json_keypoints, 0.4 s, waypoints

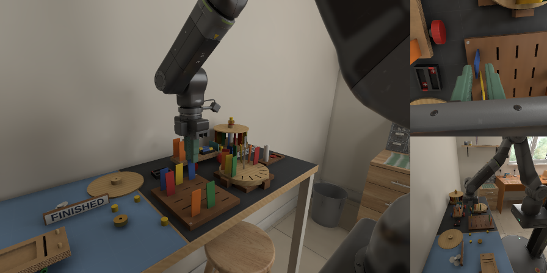R 566 11 887, 0 0 -100, -100 -2 0, 18. Base. Camera 93 339 1117, 75 -60 -28, -63 -78 0
{"arm": {"points": [566.2, 11.0, 1006.6, 584.9, 11.1, 886.6, 547.1, 10.4, 886.6]}, "base": [0.0, 0.0, 0.000]}

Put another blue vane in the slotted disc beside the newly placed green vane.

{"arm": {"points": [565.8, 11.1, 993.3, 575.9, 11.0, 873.3, 555.9, 10.7, 873.3]}, "base": [-0.1, -0.1, 0.000]}
